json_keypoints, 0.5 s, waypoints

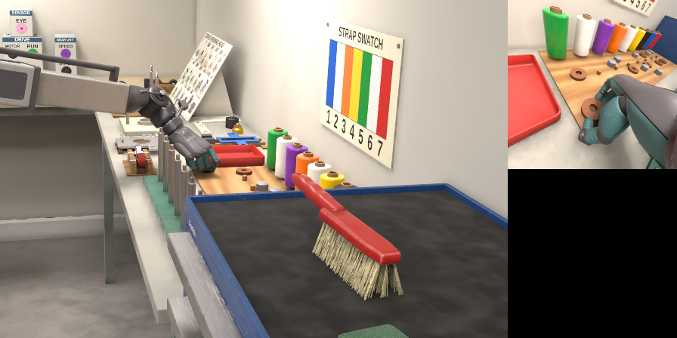R 796 288 9, 29 20 -93, 58 -82 0, 20, tips 17 21 105, 17 76 105, 6 36 86, -8 31 78, -18 32 70. Base. Camera 404 -1589 589, 26 92 -28, 96 -26 4
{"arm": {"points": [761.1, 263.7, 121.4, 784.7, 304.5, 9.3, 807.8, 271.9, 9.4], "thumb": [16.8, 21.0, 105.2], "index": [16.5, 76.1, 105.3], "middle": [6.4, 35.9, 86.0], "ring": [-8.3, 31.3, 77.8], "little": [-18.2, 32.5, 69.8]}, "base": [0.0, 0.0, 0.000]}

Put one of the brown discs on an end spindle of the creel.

{"arm": {"points": [746.5, 254.5, 192.7, 776.5, 287.1, 80.6, 788.7, 268.3, 80.6], "thumb": [16.5, 25.2, 103.8], "index": [16.7, 71.7, 103.7], "middle": [6.5, 32.4, 78.2], "ring": [-8.2, 29.5, 71.2], "little": [-16.1, 30.9, 61.6]}, "base": [0.1, 0.0, 0.000]}
